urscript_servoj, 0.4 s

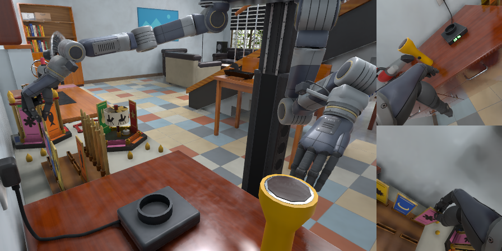R joints 25 76 -80 31 68 -42 9, 760 -287 930, 7 0 -100, 100 0 7, 0, tips 15 40 124, 24 53 126, 6 54 125, -10 42 57, -22 42 51. L joints 28 1 22 117 27 -92 -43, 351 379 893, 0 0 -100, -100 0 0, 96, tips 15 12 123, 21 -106 124, 4 -106 125, -13 -107 122, -28 -104 102. Torso joints 621. Base. Camera 829 547 1181, -59 -72 -37, -78 63 1
servoj([0.4388, 1.3182, -1.3996, 0.5452, 1.1884, -0.7247, 0.1519]) # right
rq_move(255) # right
set_thumb([0.015, 0.040, 0.124]) # right
set_index([0.024, 0.053, 0.126]) # right
set_middle([0.006, 0.054, 0.125]) # right
set_ring([-0.010, 0.042, 0.057]) # right
set_little([-0.022, 0.042, 0.051]) # right
servoj([0.4933, 0.0218, 0.3838, 2.0464, 0.4739, -1.6137, -0.7469]) # left
rq_move(0) # left
set_thumb([0.015, 0.012, 0.123]) # left
set_index([0.021, -0.106, 0.124]) # left
set_middle([0.004, -0.106, 0.125]) # left
set_ring([-0.013, -0.107, 0.122]) # left
set_little([-0.028, -0.104, 0.102]) # left
set_torso([0.621])
set_base([0.000, 0.000, 0.0000])

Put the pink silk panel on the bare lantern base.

servoj([0.6500, 1.3408, -1.3592, 0.7761, 1.3373, -0.8318, -0.1222]) # right
set_thumb([0.017, 0.056, 0.118]) # right
set_index([0.022, 0.044, 0.123]) # right
set_middle([0.005, 0.048, 0.122]) # right
set_little([-0.021, 0.041, 0.052]) # right
servoj([0.4934, 0.0230, 0.3839, 2.0470, 0.4735, -1.6153, -0.7463]) # left
set_base([0.000, 0.000, 0.0001])
